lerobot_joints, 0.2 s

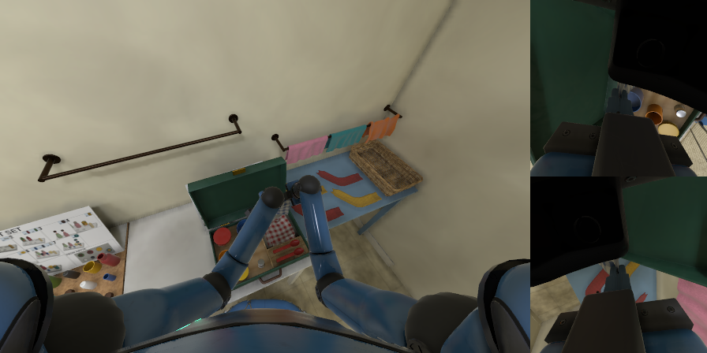R joints -9 11 107 8 -93 -101, 591 -109 277, 36 20 -91, 85 33 41, 3. L joints -35 14 103 -19 -98 -40, 550 -5 277, 39 11 -91, -85 -34 -41, 3. Torso joints 841. Base. Head 0 50. Camera 155 -6 982, 62 0 -78, 0 -100 0
{"right_j1.pos": -9.3, "right_j2.pos": 10.8, "right_j3.pos": 107.2, "right_j4.pos": 7.8, "right_j5.pos": -93.3, "right_j6.pos": -100.8, "right_grip.pos": 3, "left_j1.pos": -34.6, "left_j2.pos": 13.7, "left_j3.pos": 102.8, "left_j4.pos": -19.0, "left_j5.pos": -98.4, "left_j6.pos": -39.9, "left_grip.pos": 3, "t1.pos": 840.9, "forward.pos": 0.0, "left.pos": 0.0, "turn_left.pos": 0.0, "pan.pos": 0.1, "tilt.pos": 50.1}

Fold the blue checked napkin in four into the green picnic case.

{"right_j1.pos": -10.3, "right_j2.pos": 10.7, "right_j3.pos": 107.6, "right_j4.pos": 7.0, "right_j5.pos": -93.4, "right_j6.pos": -100.1, "right_grip.pos": 0, "left_j1.pos": -34.1, "left_j2.pos": 12.9, "left_j3.pos": 104.1, "left_j4.pos": -18.7, "left_j5.pos": -98.4, "left_j6.pos": -40.3, "left_grip.pos": 5, "t1.pos": 840.9, "forward.pos": 2.5, "left.pos": -2.4, "turn_left.pos": -0.4, "pan.pos": 0.0, "tilt.pos": 50.1}
